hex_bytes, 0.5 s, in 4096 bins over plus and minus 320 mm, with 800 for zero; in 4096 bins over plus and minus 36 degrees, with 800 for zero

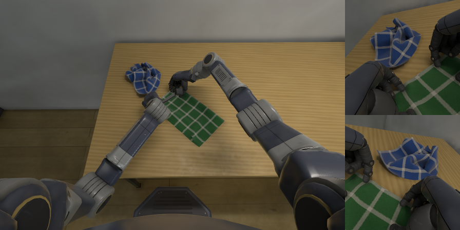R 18 663 506, -20 95 -24, -81 -3 58, 21, tips 16 22 125, 15 72 125, 6 44 74, -10 40 66, -22 39 60. L -56 662 429, 23 95 21, 57 4 -82, 21, tips 15 -22 124, 15 -72 125, 6 -43 74, -10 -40 66, -21 -39 60. Base. Head 0 60. Camera 1479, 0 87 50, 100 0 0

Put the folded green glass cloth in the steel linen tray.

800800800800800800EDD7FC8288018027CC801800800800800800800800800800800800800800800800E527FD7D97FF80282F801800800800800800800800800800800800800800800
